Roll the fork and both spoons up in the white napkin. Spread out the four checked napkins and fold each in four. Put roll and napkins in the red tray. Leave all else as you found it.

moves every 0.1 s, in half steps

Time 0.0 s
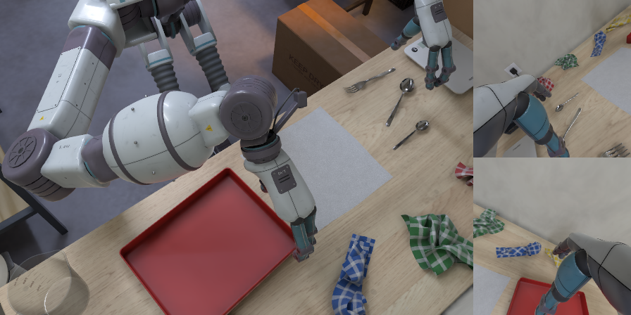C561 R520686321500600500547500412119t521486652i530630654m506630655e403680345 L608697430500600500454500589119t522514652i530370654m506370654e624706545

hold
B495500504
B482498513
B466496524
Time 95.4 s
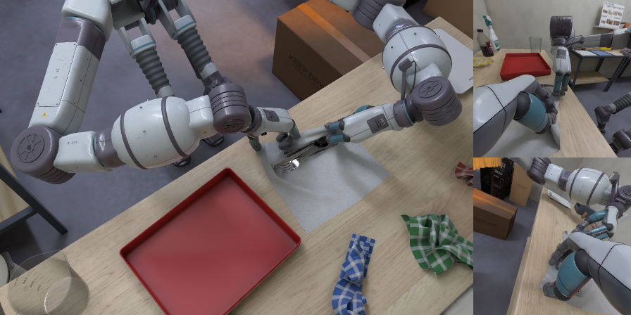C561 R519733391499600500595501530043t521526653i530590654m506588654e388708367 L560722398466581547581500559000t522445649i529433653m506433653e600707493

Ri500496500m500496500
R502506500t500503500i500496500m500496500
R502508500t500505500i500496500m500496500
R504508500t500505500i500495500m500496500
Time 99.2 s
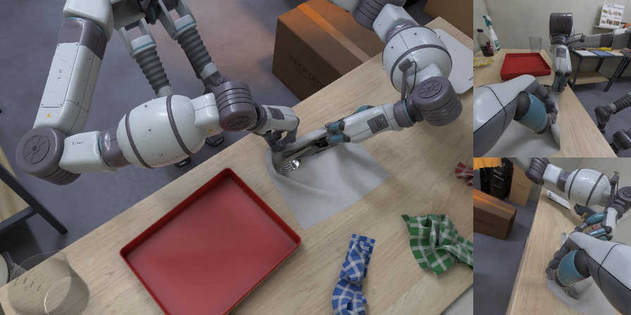C561 R521731392498600500595502530000t521555652i530564655m504557653e391708366 L560722398466581547581500559000t522444649i529433653m506433653e600707493

R504488496502498500500
R505486492506496501500
R505486488508494503500
R505484484512490505500
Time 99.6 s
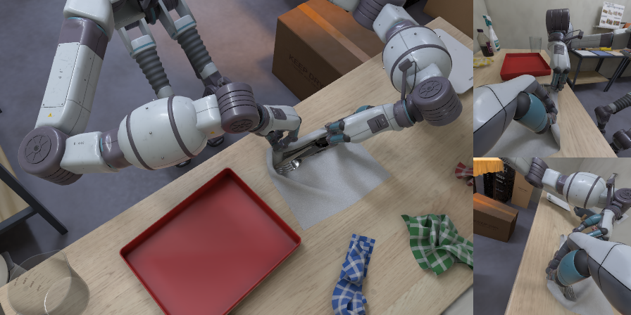C561 R522728390497600503595501533000t521555652i530564655m504557653e393707366 L560722398466581547581500559000t522444649i529433653m506433653e600707493

R506484482516488505500
R506486482518488506500
R505488484516490505500
R505490486514490505500
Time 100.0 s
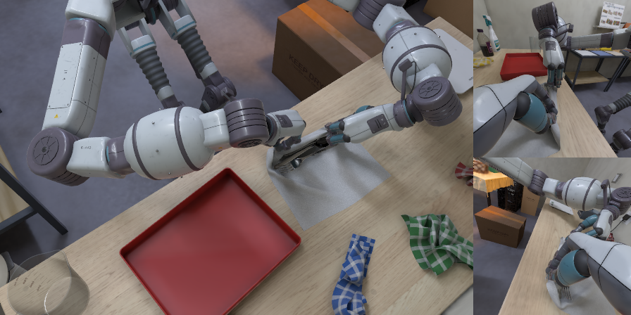C561 R523725387493599514591500541000t521555652i530564655m504557652e398707365 L560722398466581547581500559000t522444649i529433653m506433653e600707493

R505492490510492503500
R503496494506496503500
hold
hold
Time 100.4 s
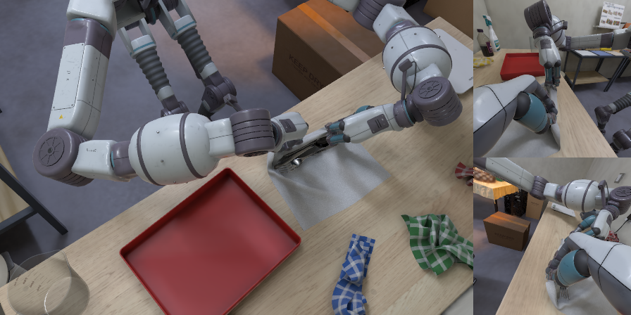C561 R523724386491598519590500544000t521555652i530564655m504557652e401707365 L560722398466581547581500559000t522444649i529433653m506433653e600707493

hold
R503498494504496502500
R505498488508494505500 L500502500
R510498483511490507500
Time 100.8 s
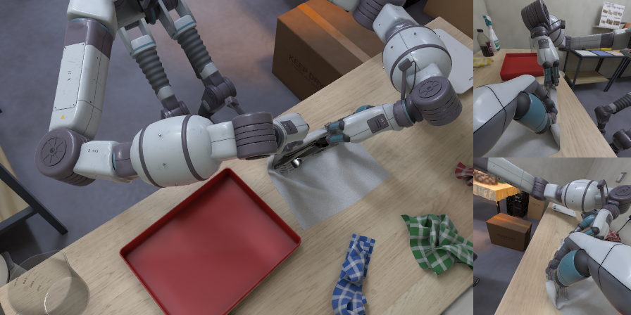C561 R524724385489597521589500546000t521555652i530564655m504557652e403707365 L560722398466581547581500559000t522444649i529433653m506433653e600707493

R512498481515490509500e538494498 L500504500e502494500
R512496477517488510500
R514496477515488509500 L502502498
R514500477515490511500 L502502498
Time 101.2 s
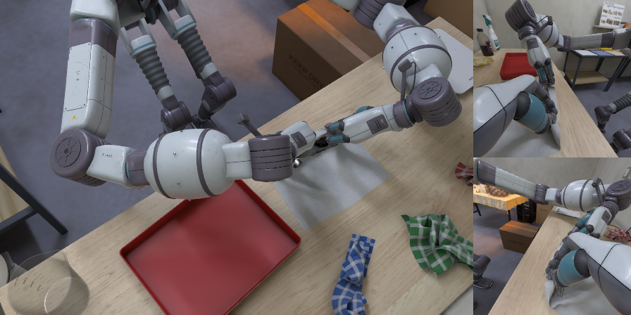C561 R526723381481593531585500553000t521556652i530564655m505557652e411707365 L560722398466581547581500559000t522444649i529433653m506433653e600706493

R514500477513492511500 L500504498
R512502479513494509500 L502504498
R512502481511496507500 L502502496502500500500
R512504481509498509500 L505502492502500502500
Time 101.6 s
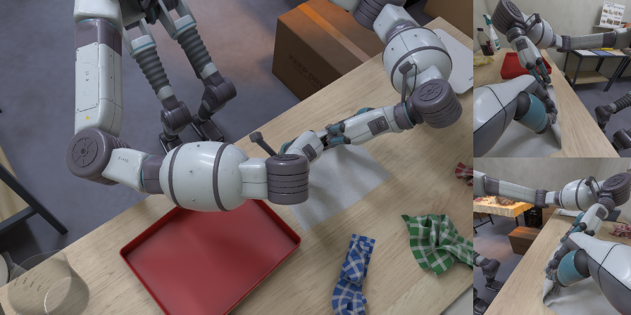C561 R528723377473588539582500557000t521556652i530564655m505556652e420707365 L560723397465581548581500559000t522444649i529433653m506433653e599706493

R514504479509498509500 L507502489502500502500
R514504481509496507500 L511504487
R514506481509496507500 L511504485502500500500
R514506483507498507500 L509504485502500500500
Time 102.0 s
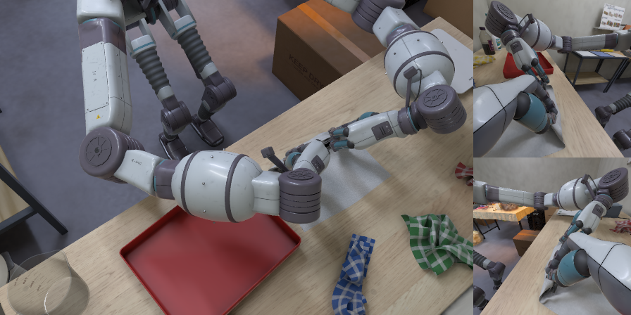C561 R531723373468583545581500559000t521556652i530564655m505556652e427707366 L562724395464580549581500559000t522444649i529433653m506433653e598706490

R512506483505500507500 L509504487502500502500
R511506485506500505500 L509506489502500502500
R511508485e522492502 L509508489
R509510487504500502500e518492502 L509510489502500500500
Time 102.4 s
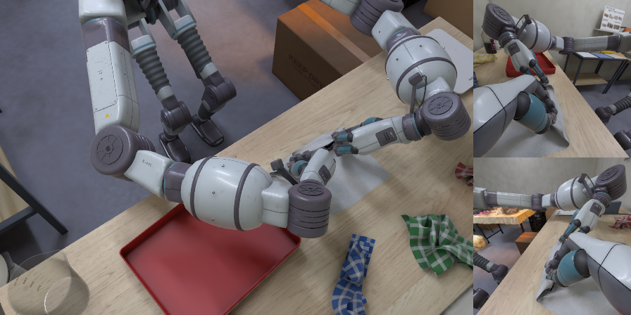C561 R533725370465580549581500559000t521556652i530564655m505556652e433706367 L564725392463579550581500559000t522444649i529433653m506433653e596706486

R509510487504500504500 L507510489
R509514487504500504500 L507512489502500500500
R509512487 L509514489502500500500
R509512489502500502500 L509514489502500500500
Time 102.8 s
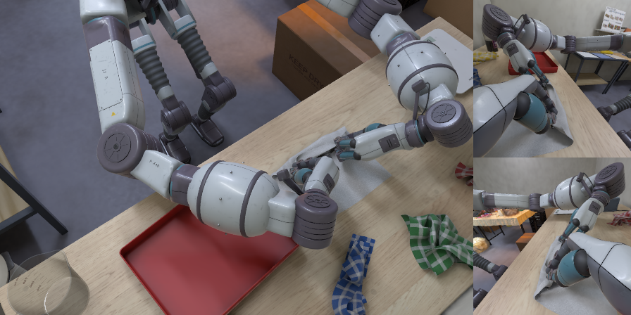C561 R535727367463578551581500559000t521556652i530564655m505556652e437706368 L566727390463578551581500559000t522444649i529433653m506433653e595706484

R507512491502498502500 L507512491502500500500
R505510492 L505510492
R505506494500500500500 L505508494
R502504498 L502504498500500500500
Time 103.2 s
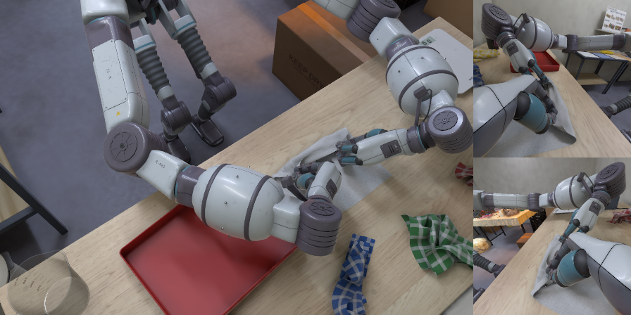C561 R536729365462577552581500559000t521556652i530564655m505556652e440706369 L567729388462577552581500559000t522444649i529433653m506433653e593706481

R502502500500500500500 L500500500
hold
hold
hold
Rt505529486i498476489m502494497 L500500500500500502500t503480491i500517493
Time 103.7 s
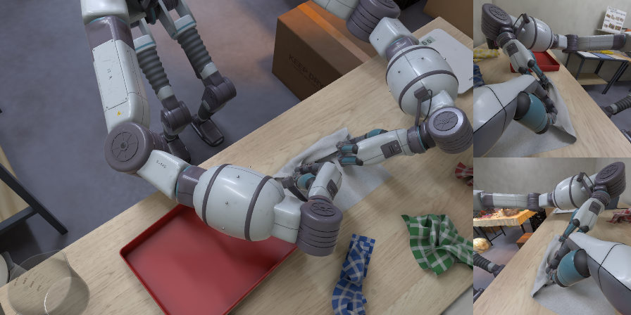C561 R536729365462577552581500559000t520556652i530564655m505556652e440706369 L567729388462577552581500559000t522444649i529433653m506433653e593706481

Rt503514493i499488494m501503499 Lt502492497i500507497m500499499
Rt501488501i500509500m500519503 Lt500514503i500490500m500487501
Rt500475501i500523500m500530503 Lt499528505i500485501m500480502
Rt502476502i500519500m500521502 Lt500527504i500483501
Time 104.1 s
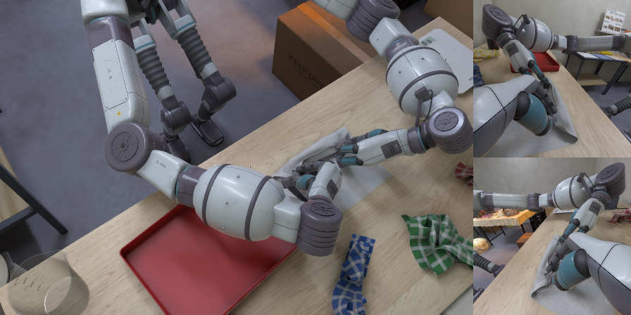C561 R536729365462577552581500559007t521546652i531573655m505574655e440706369 L567729388462577551581500559013t522456652i530425653m506422654e593706481

Rt500482501i499515500m501514500 Li500487502m500490501
Rt500491500 Li500493501
hold
hold
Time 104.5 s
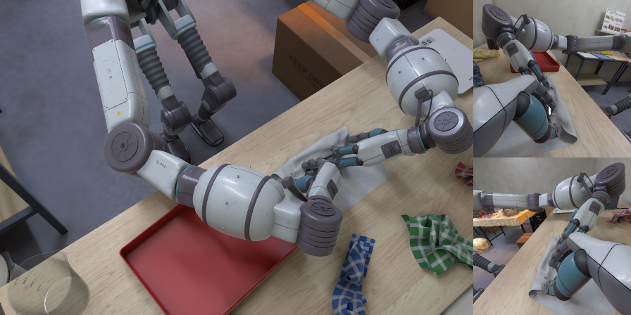C561 R536729365462577552581500559039t521528653i530588655m506588655e440706369 L567729388462577552581500559040t521472653i530412655m506412655e593706481

hold
hold
hold
R500494496t500499500i500501499m500501500 L502494496500502498500t500501500i500499500m500499500
